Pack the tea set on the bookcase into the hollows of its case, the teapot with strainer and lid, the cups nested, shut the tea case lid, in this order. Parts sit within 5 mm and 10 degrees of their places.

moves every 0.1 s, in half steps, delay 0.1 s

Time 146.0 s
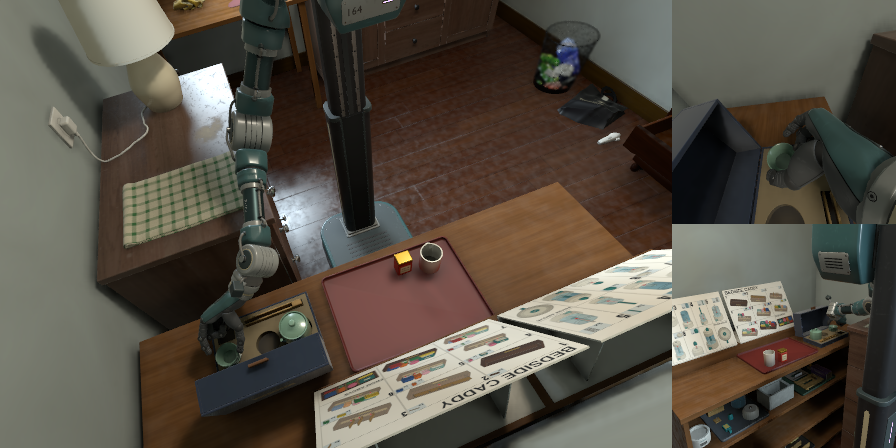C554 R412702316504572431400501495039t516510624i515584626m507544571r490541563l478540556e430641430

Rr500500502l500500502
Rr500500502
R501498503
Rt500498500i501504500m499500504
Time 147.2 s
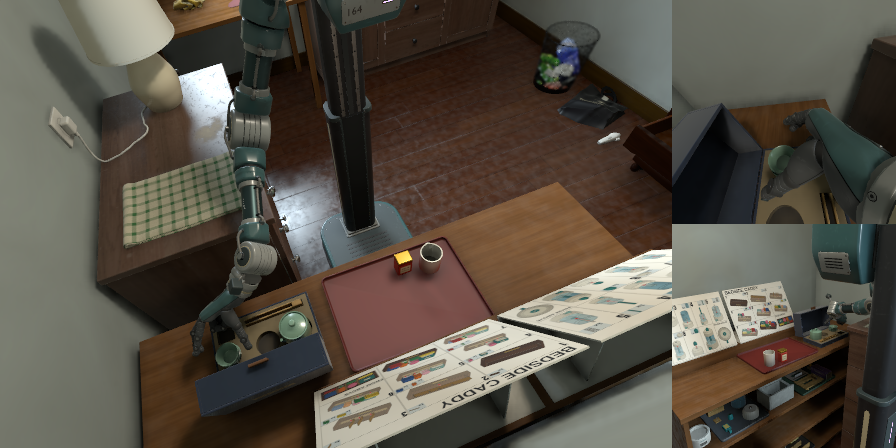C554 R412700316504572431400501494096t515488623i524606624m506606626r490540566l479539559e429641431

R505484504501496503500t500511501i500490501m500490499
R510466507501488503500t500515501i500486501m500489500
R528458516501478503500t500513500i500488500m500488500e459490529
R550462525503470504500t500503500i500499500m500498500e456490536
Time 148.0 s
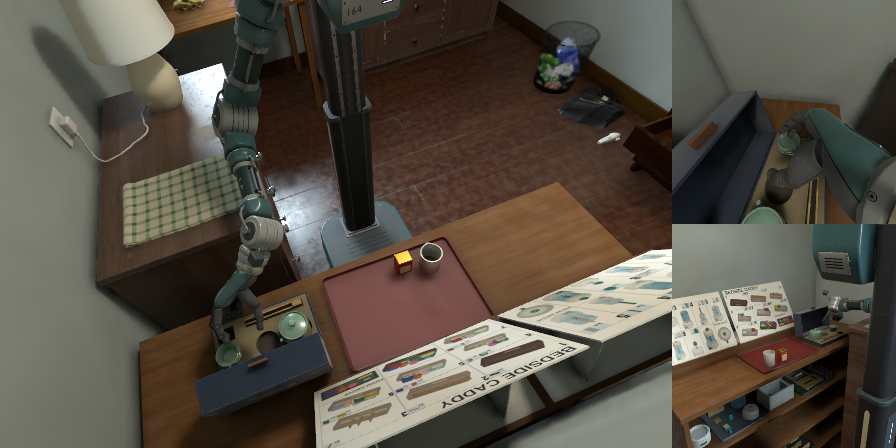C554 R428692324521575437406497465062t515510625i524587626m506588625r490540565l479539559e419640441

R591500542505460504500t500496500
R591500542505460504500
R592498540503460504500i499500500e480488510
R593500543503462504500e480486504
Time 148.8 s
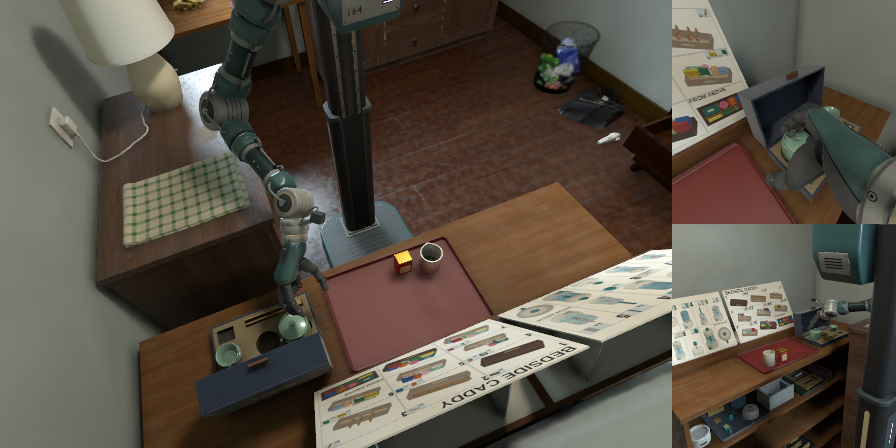C554 R468692342545580461441494420066t515506625i523587626m506588625r490540566l478539560e412636446

R592500540503462504500e493492479
R593498541503462504500e497492474
R593500541505462504500e501492471
R593498541504462506500e506494465
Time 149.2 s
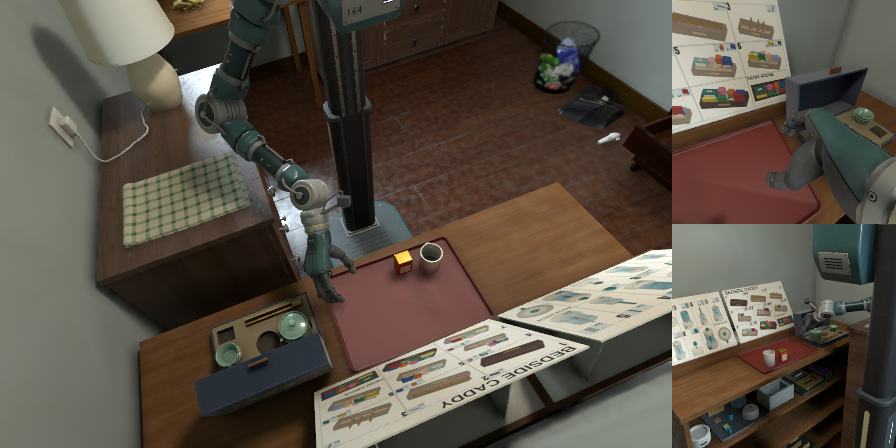C554 R487692351551583476465494407066t515506625i523587626m506588625r490540566l478539560e412635441

R593500541504462506500
R593498541505460504500
R593498541505460504500
R593500541505462504500
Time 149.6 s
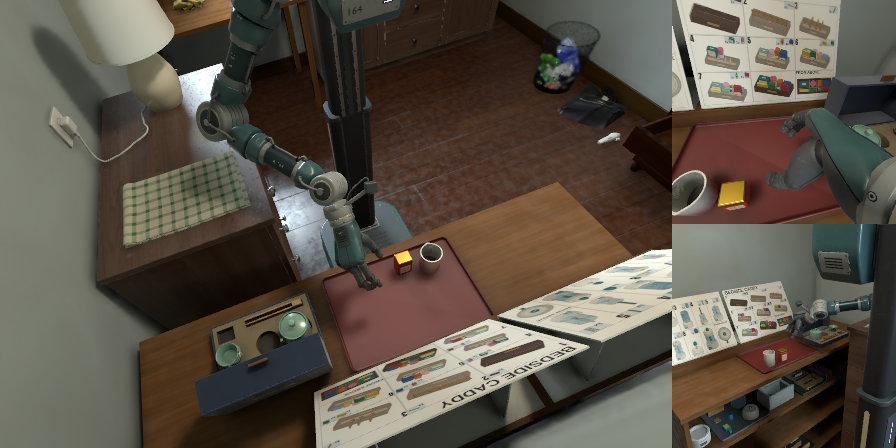C554 R506692359552585492492496400066t515506625i523587626m506588625r490540566l478539560e415635433

R593502541505462504500e527498449
R590504539503462504500e532496444
R581510535502462505500
R574516531502464505500
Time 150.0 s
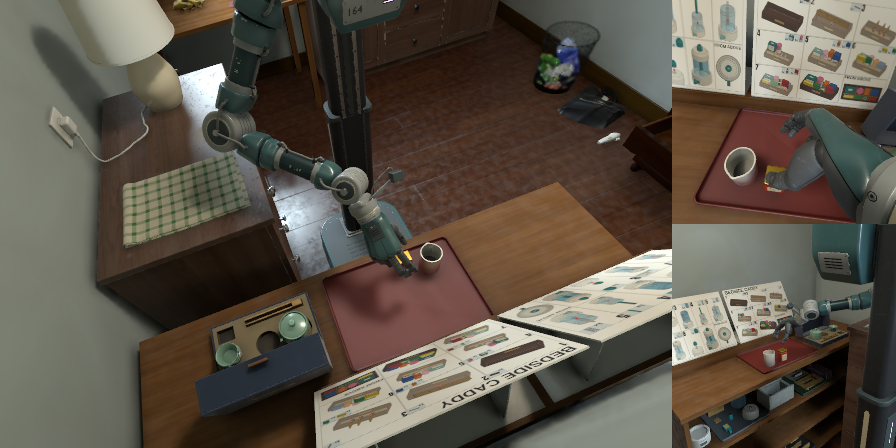C554 R524693368549587507519498402066t515506625i523587626m506588625r490540566l478539560e422635423

R553522524505472504500
R532526516504478502500
R513520506502486501500
R503510504
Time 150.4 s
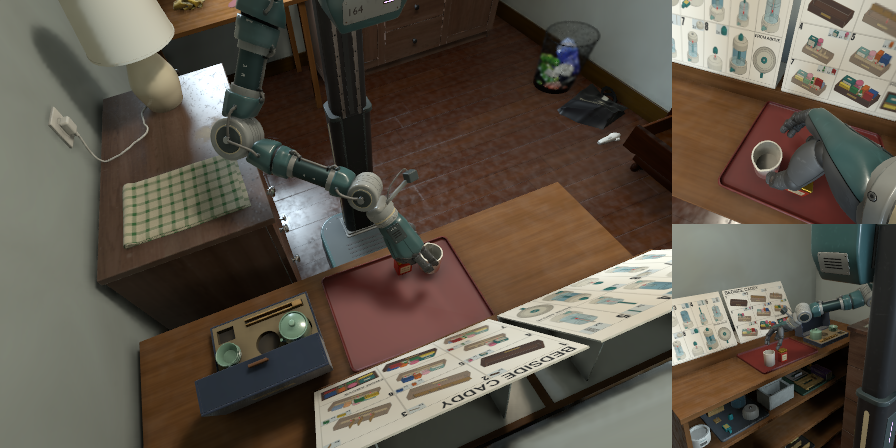C554 R532698371545588517535500406066t515506625i523587626m506588625r490540566l478539560e427634417

hold
hold
hold
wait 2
R503500504
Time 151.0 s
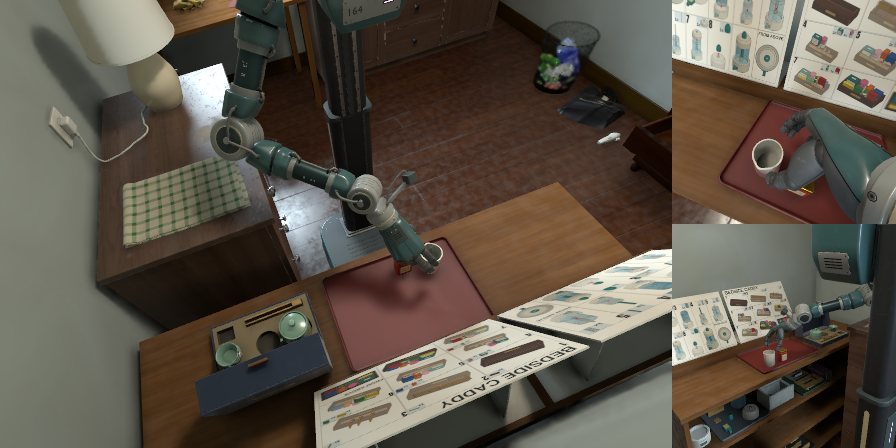C554 R532698371545588517535500406066t515506625i523587626m506588625r490540566l478539560e427634417

hold
hold
hold
R511510505499500502500
R518520509
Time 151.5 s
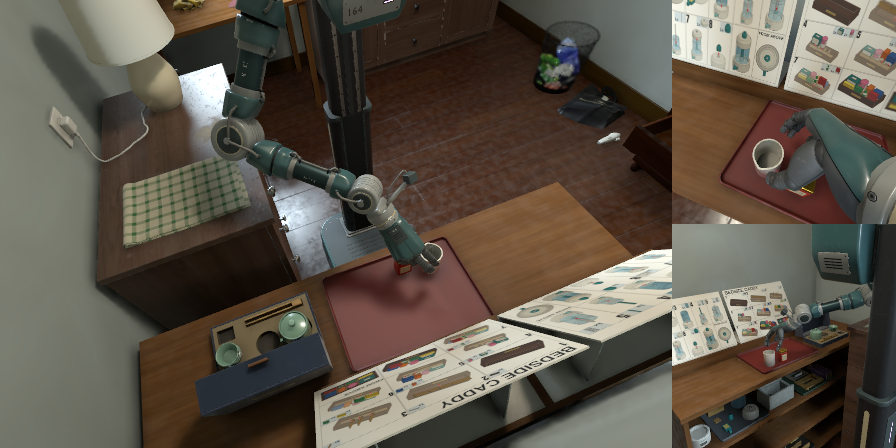C554 R532698371545588517535500406066t515506625i523587626m506588625r490540566l478539560e427634417

R522530511
R518530509497500501500
R514528507
R509524504
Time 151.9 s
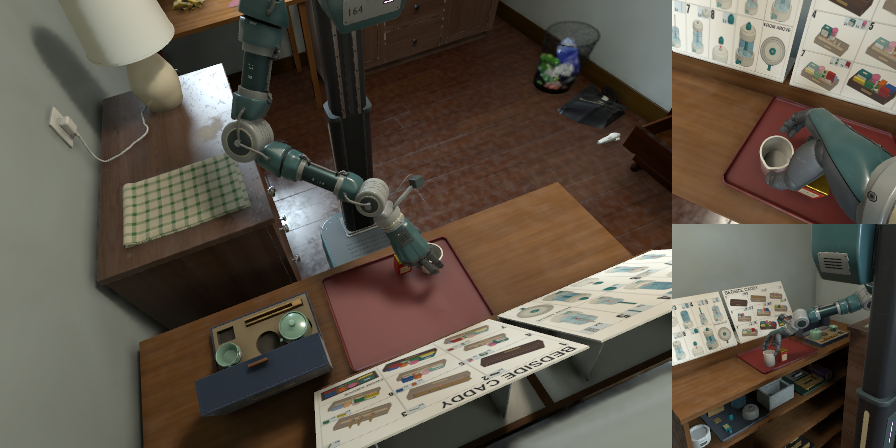C554 R536704373544588516535500406066t515506625i523587626m506588625r490540566l478539560e431637419

hold
R501506503
hold
hold
Rt500502500i500498500m500497500
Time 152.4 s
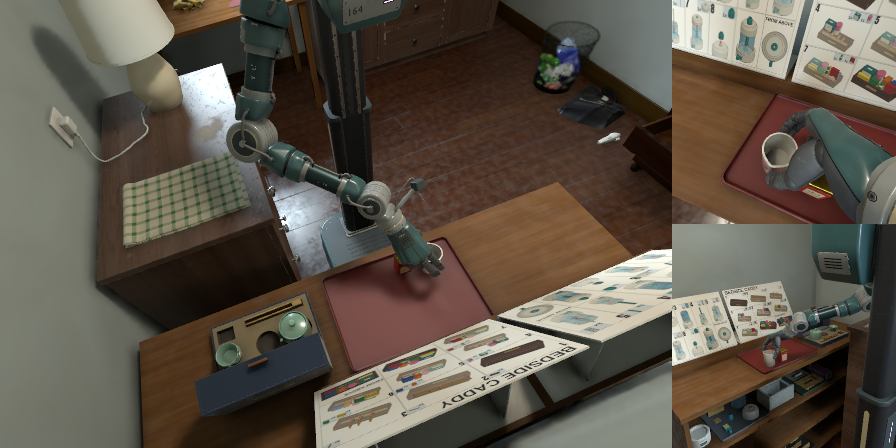C554 R536707373544588516535500406066t515506625i523587626m506587625r490540566l478539560e434638420

Rt500505500i500496500m500495500
Ri500496500m500495500
Rt500504500i500496500m500495500
Rt500504500i500496500m500495500
Rt500504500i500495500m500495500
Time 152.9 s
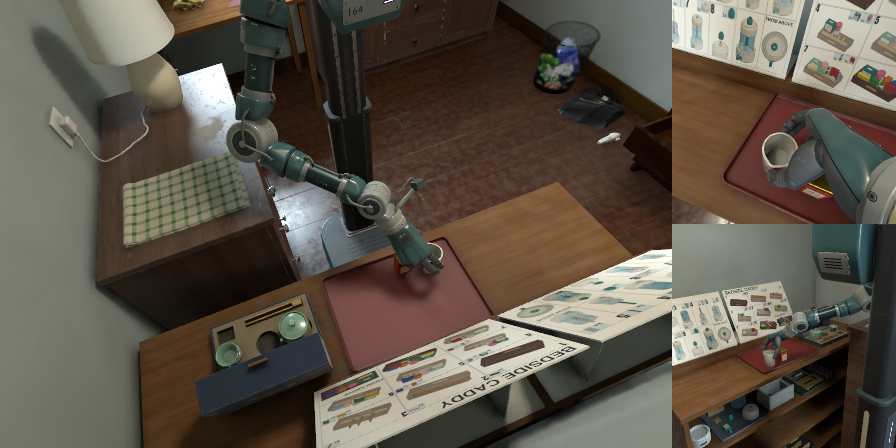C554 R536707373544588516535500406056t515511625i523582626m506581625r490540566l478539560e434639420

Rt500504500i500495500m500495500
Rt500499500i500495500m500501500
Rt500504500i500499500m500499500l501500499
Rt500509499i500498499m500497499r500500498l501500498
Rt501512499i500497499m500495499r500500497l501500497
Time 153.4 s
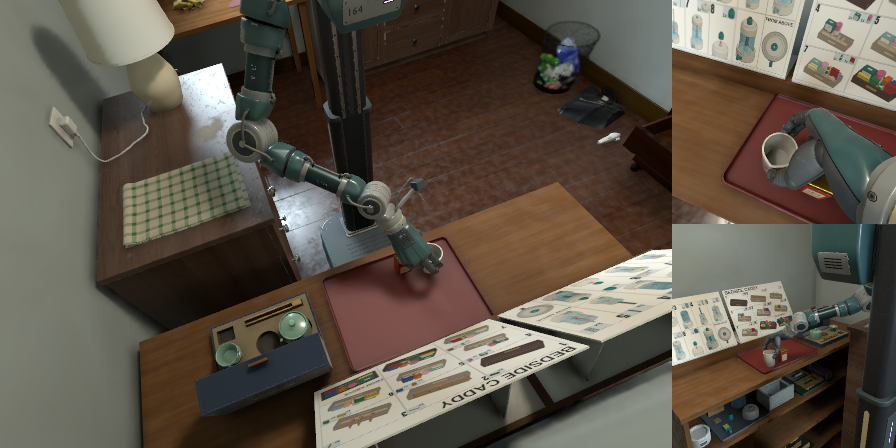C554 R536707373544588516535500406052t515512625i523579626m506579625r490540566l479539559e434639420

hold
Rt501511499i500494500m500494499r500500497l501500497
Rr500500497
Rl500500498
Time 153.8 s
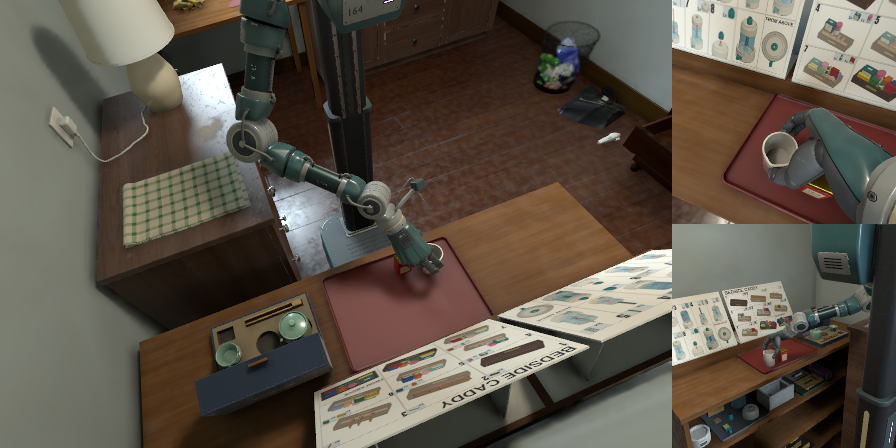C554 R536707373544588516535500406050t515514624i524579626m506578625r490540562l480539555e434639420

R501494503r500500497l500500498
R501474503
R502448501500502500500r500501497l500501498
R500420500500504500500e475478479
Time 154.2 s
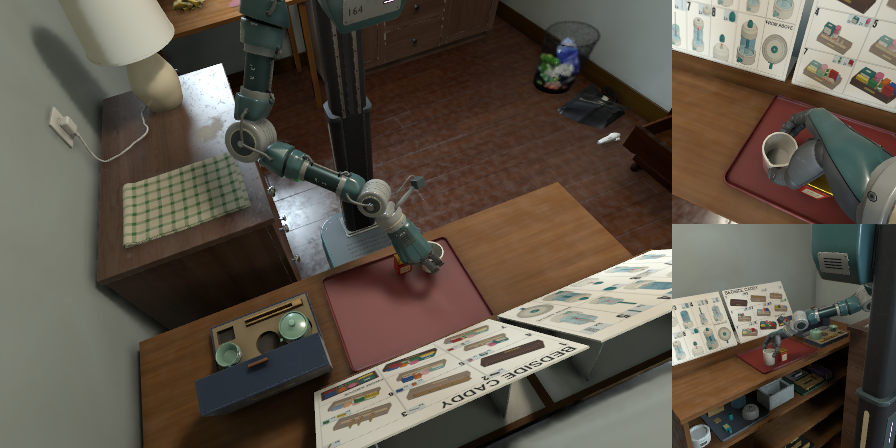C554 R536704373544588516535500406050t515513624i524579626m506578625r491540559l479539554e433638420

R496400498500504500500
R477396489500508500500r499501498l500501499
R452408479500514500500
R426434469500520500500
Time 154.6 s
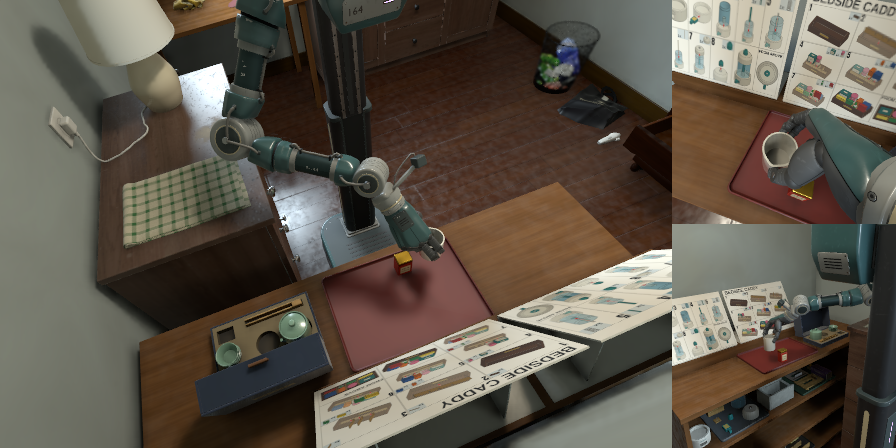C554 R533685371545588514530500405050t515513624i524579626m506578625r490541557l479541552e427633416

R409456462500522500500r500502499l500501499
R398478457500522500500e431456509
R398488455500522500500e435454511
R398496455500524500500e441456516
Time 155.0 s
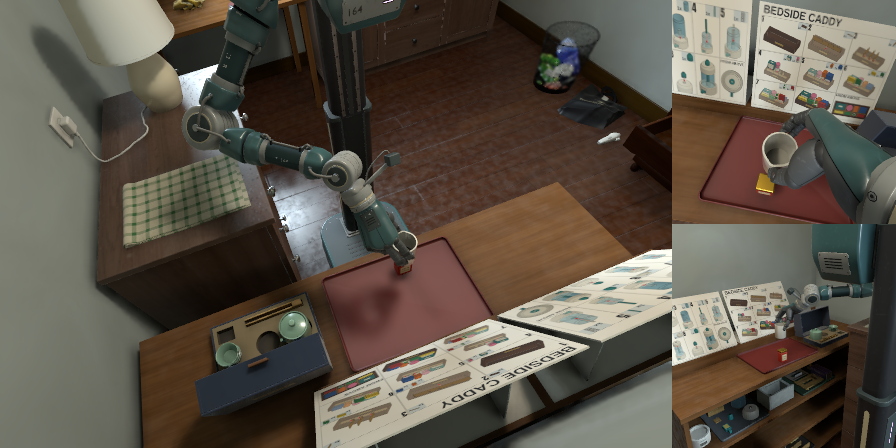C554 R512677361547588506513500401050t515513624i524579626m506578625r490543556l478542551e410624418

R398498455500524500500
R397500456499522502500
R395498455499522502500
R395498455500524500500
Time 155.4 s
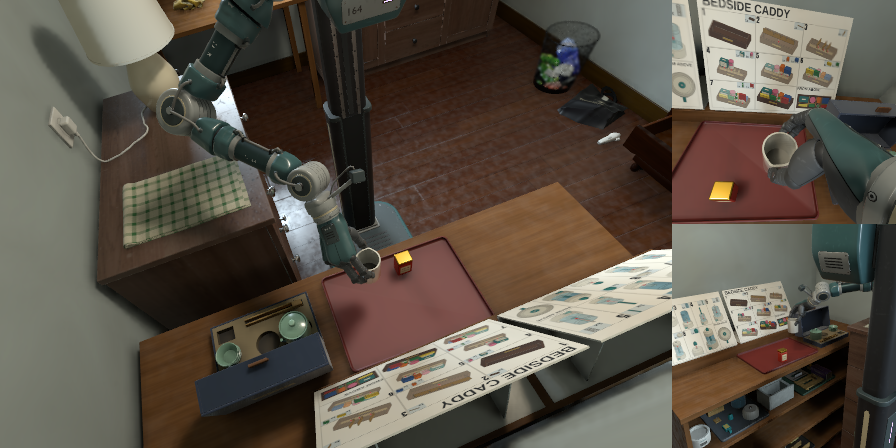C554 R490677351547588498497500400050t515513624i524579626m506578625r490543556l478542551e400616422

R398498455500524500500
R398498455500524500500e466458506
R398498455499524502500e470458503
R396498454499524502500
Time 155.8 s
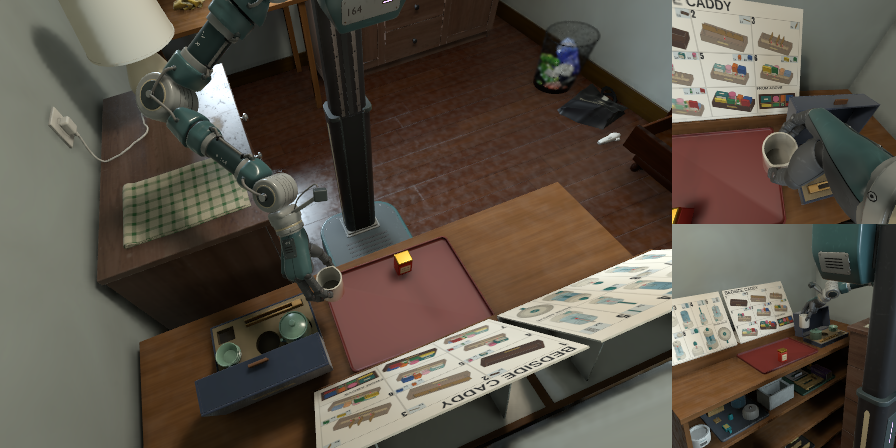C554 R472677342546588492482500402050t515513624i524579626m506578625r490543556l478542551e395610423

R397500456500522500500
R397504456500522500500
R398512457499524502500
R405528458499524502500
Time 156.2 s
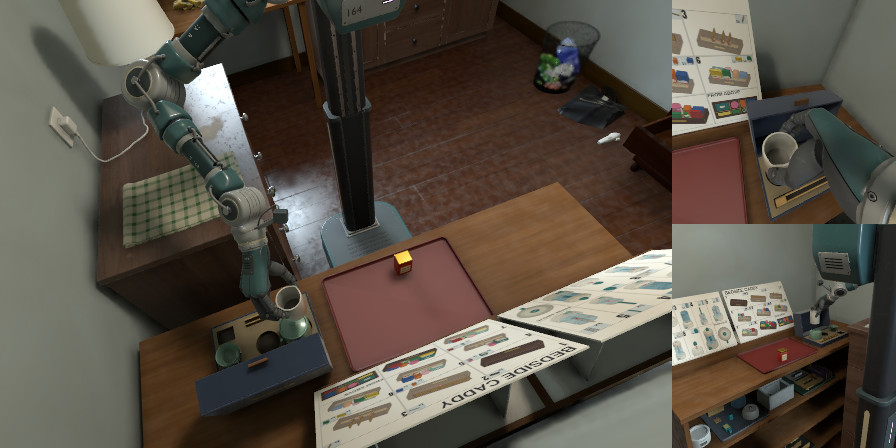C554 R450678332544588485466500406050t515513625i524579626m506578625r490543556l478542551e391603424

R414548462500522500500
R435568473500518500500
R457580483499514502500
R483576494499510502500e536550495
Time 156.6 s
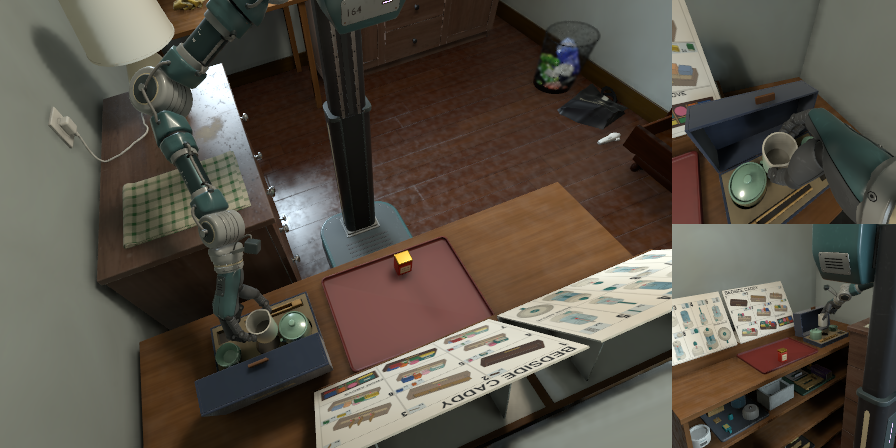C554 R433691324542588478453501412050t515513625i524579626m506578625r490543556l478542551e395610424

R496556500e531538495
R501528503
hold
R501500503
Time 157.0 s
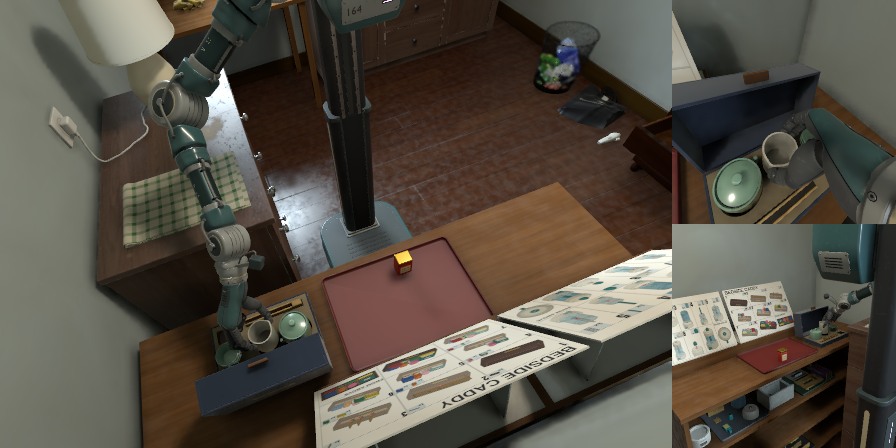C554 R432699323541588477451500413050t515513624i524579626m506578625r490543556l478542551e399615424

R503498504
hold
hold
R501496503t502511499i498494499
R501494503
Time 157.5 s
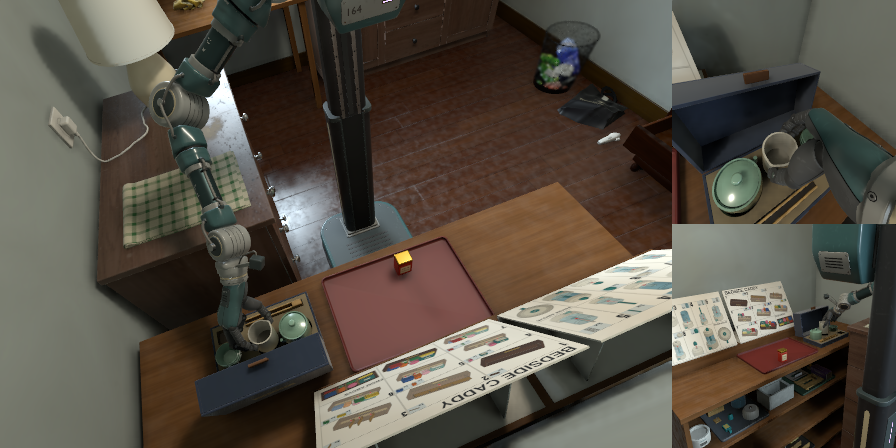C554 R432699323541588477451500413050t515513625i524579626m506578625r490543556l478542551e399615424

hold
hold
hold
R501500503
R501506503
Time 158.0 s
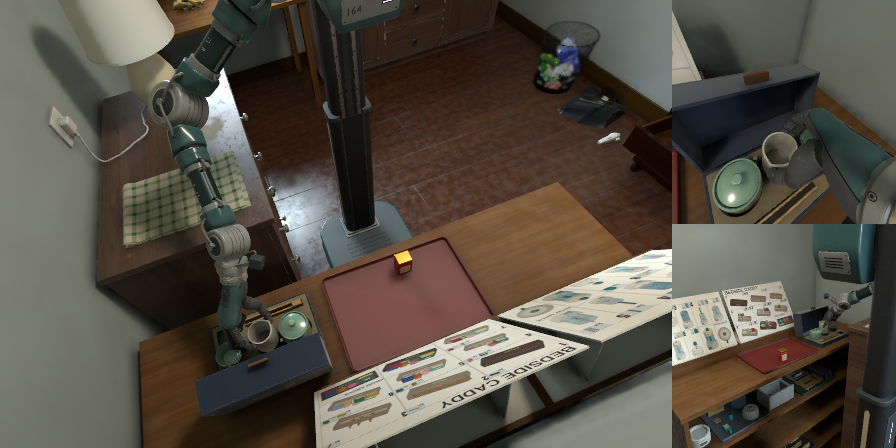C554 R432699323541588477451500413050t516513625i523579625m506578625r490543556l478542551e399615424

R501510503
R500510504
R498510504498502499500t500511499i500495500
R501510503
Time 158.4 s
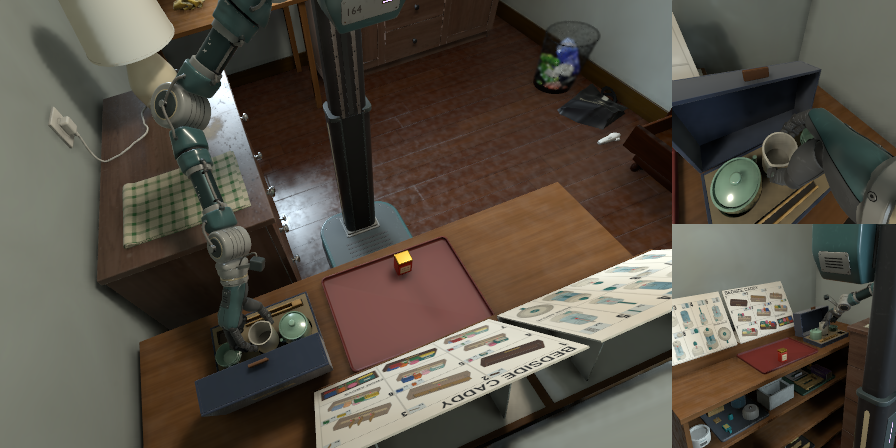C554 R432701323541588477451500413050t516513625i523579625m506578625r490543556l478542551e400617424

R503510504
R501508503500500500500
R501510503
R501510503
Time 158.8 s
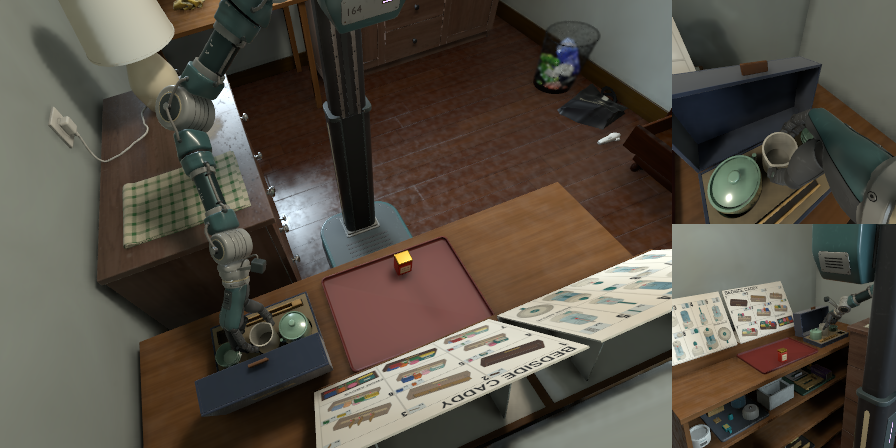C554 R432703323541588476450500413050t516513625i523579626m506578625r490543556l478542551e401619424

R501510503
R501508503
R503508504
R503508504t499511499i500494499
